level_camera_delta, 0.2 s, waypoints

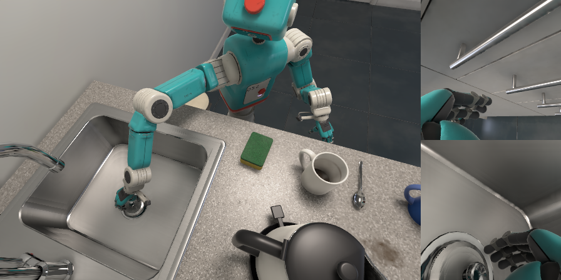R -307 711 175, 0 100 0, -88 0 -47, 41, tips 10 6 82, 14 56 83, 2 56 83, -8 56 80, -18 58 72. L 346 703 393, 0 100 0, -41 0 91, 63, tips 10 8 81, 14 -69 82, 3 -70 83, -8 -70 80, -19 -69 68. Camera 740, -5 86 50, 100 6 0

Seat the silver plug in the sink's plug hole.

R500468499500500500501t500499500i500500500m500500500r500500500l500500499 L500500500500500500500
